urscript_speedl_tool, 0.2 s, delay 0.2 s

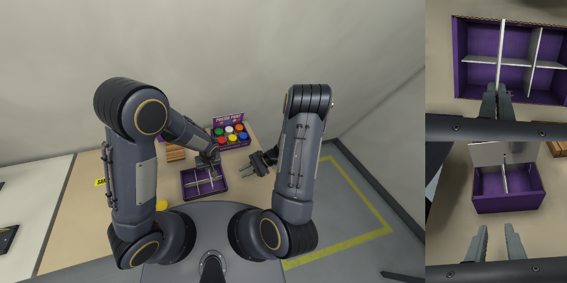R 153 689 283, -73 66 -18, -24 0 97, 24. L -21 664 291, 0 100 0, -97 0 -24, 2. Base. Head -1 55. Camera 787, 0 82 57, 100 0 0

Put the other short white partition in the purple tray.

speedl(in_tool([0.000, 0.000, 0.000, 0.00, 0.00, 0.00]), a=5) # right
rq_move(199) # right
speedl(in_tool([0.000, 0.002, 0.092, -0.04, -0.01, 0.00]), a=5) # left
rq_move(255) # left
set_base([0.000, 0.000, 0.00])
set_head([0.00, 0.00])
